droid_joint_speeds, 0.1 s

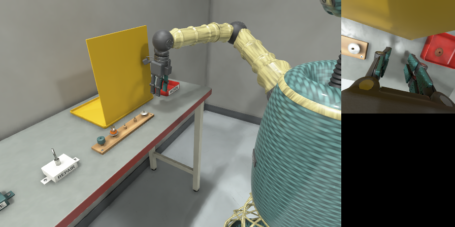R joints 128 67 68 124 99 92 -105, 602 -337 85, 16 -9 -98, -35 -94 2, 45. Torso joints 444. Base. Camera 334 537 502, 21 -83 -52, -98 -22 -4

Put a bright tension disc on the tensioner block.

[-0.28, -0.50, 0.20, -0.27, 0.36, -0.04, 0.21, 0.60, -0.003, 0.000, 0.000, 0.00]
